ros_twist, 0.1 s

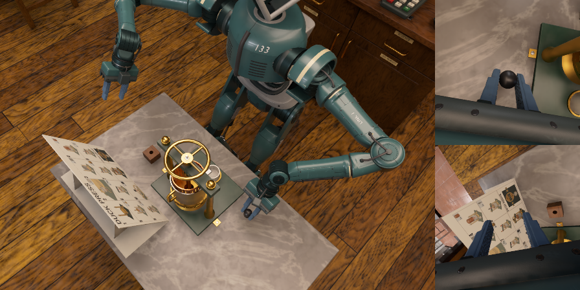R 511 -241 269, 49 -1 -87, -85 20 -49, 50. L 418 338 93, 47 -3 -88, -5 -100 0, 26. Base. Camera 782 502 1178, -38 -34 -86, -72 70 4

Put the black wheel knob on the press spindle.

right_twist: {linear: {x: 0.000, y: 0.000, z: 0.000}, angular: {x: 0.00, y: 0.00, z: 0.00}}
right_gripper: {position: 0.050}
left_twist: {linear: {x: 0.009, y: -0.072, z: 0.217}, angular: {x: 0.00, y: -0.01, z: -0.10}}
left_gripper: {position: 0.021}
cmd_vel: {linear: {x: 0.000, y: 0.000}, angular: {z: 0.00}}
